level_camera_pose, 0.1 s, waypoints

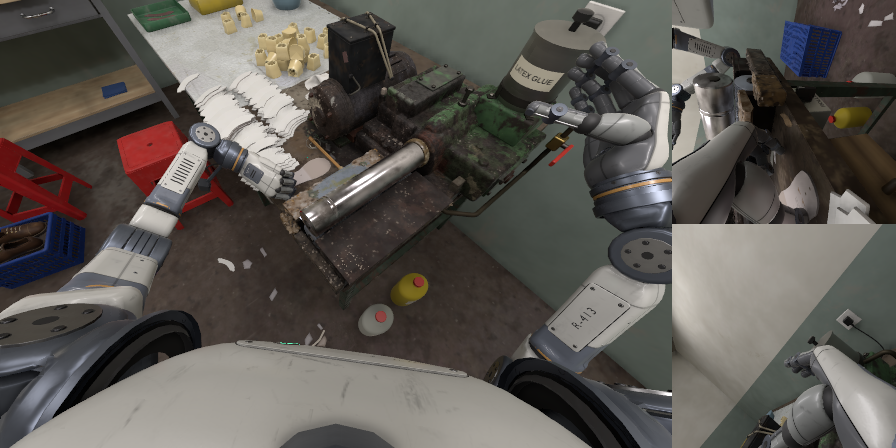R 291 161 291, -67 -14 73, 74 -21 63, 96, tips 15 -12 123, 21 106 124, 4 106 125, -13 107 122, -28 104 102. L -123 492 384, 54 72 43, -62 -1 79, 49, tips 15 -2 124, 15 -88 126, 6 -44 74, -10 -40 66, -21 -39 59. Camera 505, 0 88 48, 100 0 0
R573540323433486573574479563096t500500500i500500500m500500500r500500500l500500500 L469623346554572543438499579049t500500500i500500500m500500500r500500500l500500500

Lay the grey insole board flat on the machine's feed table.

L470623345554572543439499579049t501500500i501499500r500500499
